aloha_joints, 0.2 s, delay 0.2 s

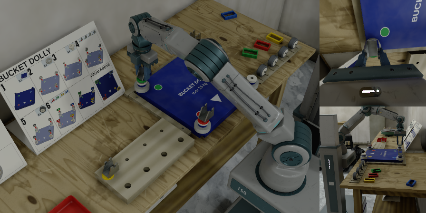R joints 60 45 -45 77 32 71 73, 106 -595 103, 0 0 -100, -2 100 0, 33. Torso joints 452. Base. Camera 955 283 1200, -51 -47 -72, -69 73 1
[1.042, 0.787, -0.782, 1.343, 0.559, 1.234, 1.268, 0.30, 0.452, 0.000, 0.000, 0.000]

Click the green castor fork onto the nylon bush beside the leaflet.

[1.043, 0.796, -0.776, 1.356, 0.566, 1.214, 1.262, 0.17, 0.452, 0.000, 0.000, 0.000]
